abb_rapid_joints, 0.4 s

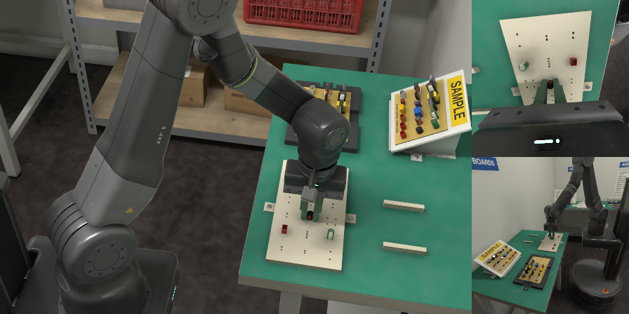R joints -41 35 102 0 43 133, 414 221 14, 0 0 -100, -100 3 0, 12. Torso joints 381. Base. Camera 374 -618 960, -9 72 -69, 99 14 1
MoveAbsJ [-40.9,34.5,102.4,-0.1,43.3,132.9], vmax, fine, tool0;
g_MoveTo 12.1;
Set_torso [381.0];
Set_base [0.0,0.0,0.0];

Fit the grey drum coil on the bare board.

MoveAbsJ [-41.2,32.2,101.3,-0.1,46.7,133.1], vmax, fine, tool0;
g_MoveTo 8.2;
Set_base [0.1,0.0,0.0];
